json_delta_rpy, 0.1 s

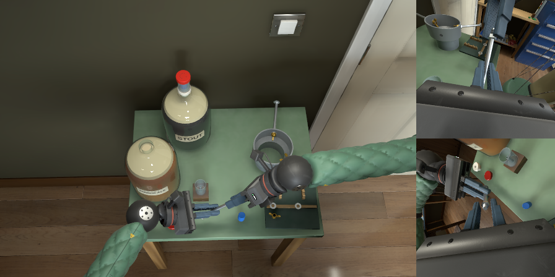R 633 239 192, 1 71 -70, 53 -60 -60, 22. L 633 291 144, 0 -94 -34, -100 0 0, 8. Base. Camera 299 372 1297, 44 -8 -90, -19 -98 0

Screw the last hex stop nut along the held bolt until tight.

{"right": {"position": {"x": -0.3, "y": 0.3, "z": 0.1}, "rotation": {"roll": -0.4, "pitch": -6.2, "yaw": 6.3}}, "left": {"grip": 0.00}}
